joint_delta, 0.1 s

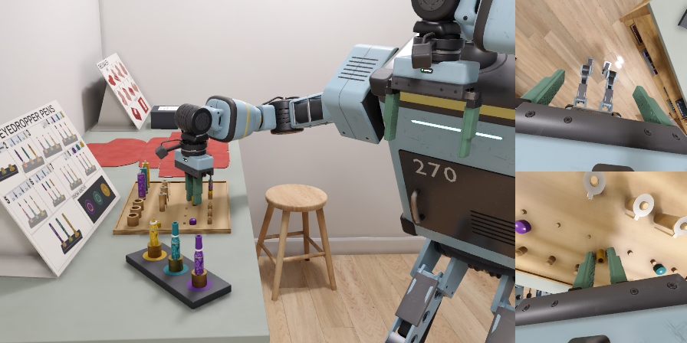R joints -12 64 46 108 72 -97 4, 309 -594 28, 1 0 -100, -9 -100 0, 21. L joints 149 21 -82 108 -57 98 -89, 363 42 326, 0 0 -100, 0 -100 0, 110. Torso joints 382. Base. Camera 1083 393 526, -68 -66 -32, -71 71 2

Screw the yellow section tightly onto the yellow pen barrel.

R501503498495505498499488 B500500500
